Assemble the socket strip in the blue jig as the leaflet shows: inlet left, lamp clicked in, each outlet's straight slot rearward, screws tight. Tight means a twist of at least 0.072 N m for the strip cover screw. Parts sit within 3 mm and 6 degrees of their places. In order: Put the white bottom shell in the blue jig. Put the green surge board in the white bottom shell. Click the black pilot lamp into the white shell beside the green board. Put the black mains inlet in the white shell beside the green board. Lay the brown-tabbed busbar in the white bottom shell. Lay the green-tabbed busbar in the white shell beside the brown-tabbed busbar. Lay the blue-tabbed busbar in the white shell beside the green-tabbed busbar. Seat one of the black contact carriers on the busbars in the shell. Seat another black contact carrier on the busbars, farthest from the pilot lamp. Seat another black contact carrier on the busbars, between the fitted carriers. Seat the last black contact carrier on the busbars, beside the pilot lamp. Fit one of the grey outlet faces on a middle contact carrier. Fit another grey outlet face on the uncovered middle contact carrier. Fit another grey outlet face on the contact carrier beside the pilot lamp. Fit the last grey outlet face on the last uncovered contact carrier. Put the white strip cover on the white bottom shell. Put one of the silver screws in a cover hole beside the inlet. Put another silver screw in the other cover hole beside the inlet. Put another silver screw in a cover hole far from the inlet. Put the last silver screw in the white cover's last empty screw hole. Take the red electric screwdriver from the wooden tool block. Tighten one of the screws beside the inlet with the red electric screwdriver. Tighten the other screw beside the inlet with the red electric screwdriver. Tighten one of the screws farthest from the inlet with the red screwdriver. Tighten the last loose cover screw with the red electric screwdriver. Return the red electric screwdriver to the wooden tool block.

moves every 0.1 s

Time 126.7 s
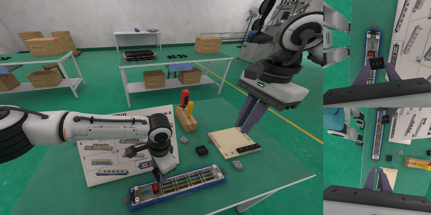C538 R567572318500600500475500597015e628524278 L499624304500600499449501586050e429540285

B500500473
R502500500 L501500500500501500500 B500500456
B500500444
B500500440
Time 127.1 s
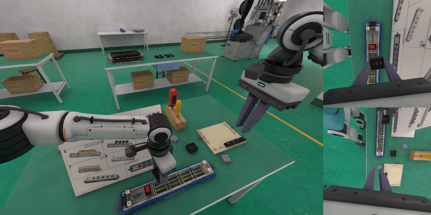C538 R567572318500600500475500597015e628524278 L499624304500600499450501587050e429540285

R500500499 B500500443
L500500500 B500500453
B500500468
R499500501 B500500487
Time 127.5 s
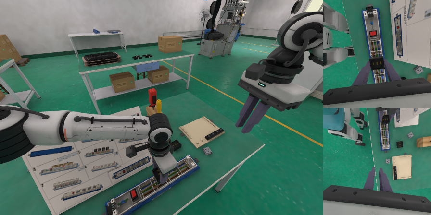C538 R567572318500600500475500597015e628524278 L499624304500600499450501587050e429540285

R498500501 L498500500
hold
hold
hold
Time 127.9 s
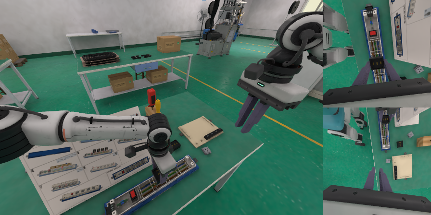C538 R567572318500600500475500597015e628524278 L499624304500600499450501587050e429540285

L500503500
L500508500
L500515500
L501520500501500500500
